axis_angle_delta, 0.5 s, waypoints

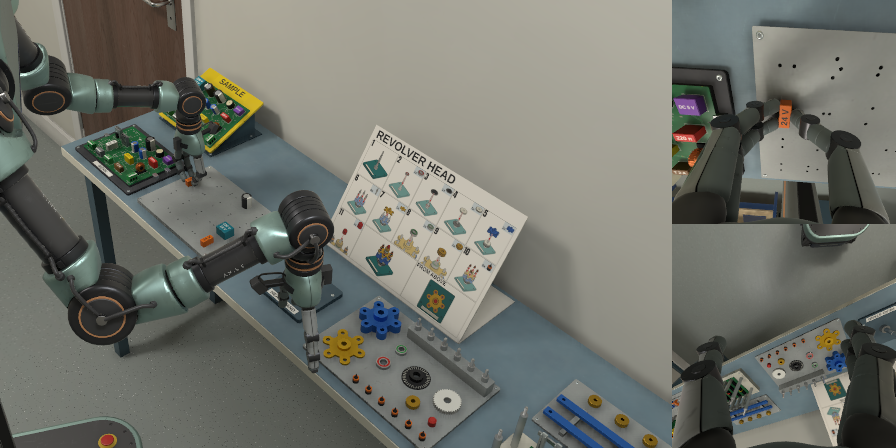R 509 -358 243, 0 0 -100, 0 100 0, 126, tips 0 -75 146, 12 74 147, -12 74 147. L 447 399 21, -2 4 -100, 43 -90 -4, 10, tips 0 15 146, 12 -12 147, -12 -13 147. Base. Camera 229 -1244 1245, 27 72 -64, 95 -30 6

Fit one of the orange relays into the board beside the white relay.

right position: 0.0 0.0 0.0
left position: -1.7 1.8 3.7; gripper: 0.0; thumb: 0.0 -1.1 -0.4; index: 0.0 0.8 -0.4; middle: 0.0 0.7 -0.3
base: 0.0 0.0 0.0
